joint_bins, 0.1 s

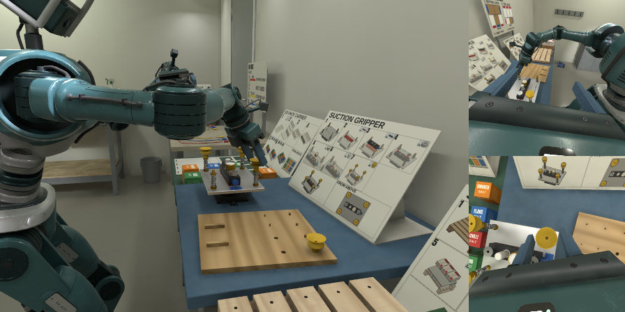R joints 86 50 -87 104 -115 70 49, 561 -215 146, 49 6 -87, 13 -99 1, 50. L joints 52 38 -19 98 -55 85 -53, 434 125 351, -15 -96 -22, -97 18 -14, 110. Torso joints 403. Base. Camera 106 -963 386, 44 86 -26, 89 -45 1

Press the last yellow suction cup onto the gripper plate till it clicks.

131 128 130 128 132 132 126 117 128 128 128 128 128 128 128 255 128 128 128 128
